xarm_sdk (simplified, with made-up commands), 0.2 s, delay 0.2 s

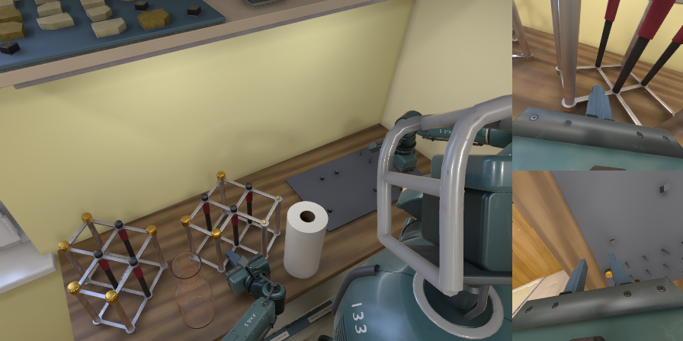R 189 -592 107, 1 1 -100, 75 -66 0, 39. L 494 -144 26, 88 -39 -29, -40 -92 0, 0. Base. Camera 123 308 906, 38 -62 -69, -85 -52 -1
right.set_servo_cartesian([189.0, -592.2, 106.9, 179.9, -0.9, 49.0])
right.set_gripper_position(301)
left.set_servo_cartesian([494.4, -143.7, 25.9, 179.1, -73.2, -23.0])
left.set_gripper_position(0)
base.move(0.0, 0.0, 0.0)

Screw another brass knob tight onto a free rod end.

right.set_servo_cartesian([145.9, -662.5, 67.2, 180.4, -0.2, 65.2])
left.set_servo_cartesian([493.6, -141.6, 17.1, 179.4, -71.7, -23.0])
